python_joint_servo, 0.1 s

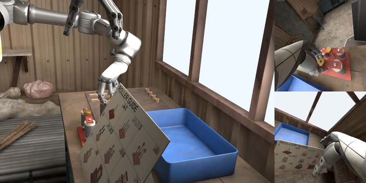R joints 67 83 -30 98 -100 91 -147, 596 -372 470, 0 0 -100, 100 -6 0, 104, tips 9 -10 133, 25 112 135, 7 113 135, -11 113 131. L joints 78 30 -71 83 115 -71 -64, 601 -46 166, 0 0 -100, 58 82 0, 26, tips 15 -30 134, 26 -73 136, 7 -72 135, -12 -47 60. Torso joints 782. Base. Camera 715 -1088 569, 0 94 -33, 100 1 4
right.servo_j([1.168, 1.440, -0.516, 1.706, -1.748, 1.583, -2.564])
right.gripper.move(0.104)
right.move_thumb(0.009, -0.010, 0.133)
right.move_index(0.025, 0.112, 0.135)
right.move_middle(0.007, 0.113, 0.135)
right.move_ring(-0.011, 0.113, 0.131)
left.servo_j([1.365, 0.516, -1.232, 1.444, 2.012, -1.232, -1.115])
left.gripper.move(0.026)
left.move_thumb(0.015, -0.030, 0.134)
left.move_index(0.026, -0.073, 0.136)
left.move_middle(0.007, -0.072, 0.135)
left.move_ring(-0.012, -0.047, 0.060)
torso.move(0.782)
base.move(0.000, 0.000, 0.000)

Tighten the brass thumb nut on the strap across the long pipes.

right.servo_j([1.162, 1.443, -0.515, 1.705, -1.747, 1.578, -2.567])
left.servo_j([1.367, 0.643, -1.338, 1.688, 1.803, -0.885, -0.572])
left.gripper.move(0.030)
left.move_thumb(0.015, -0.029, 0.134)
left.move_index(0.026, -0.075, 0.136)
left.move_middle(0.007, -0.073, 0.135)
left.move_ring(-0.011, -0.046, 0.060)
torso.move(0.783)
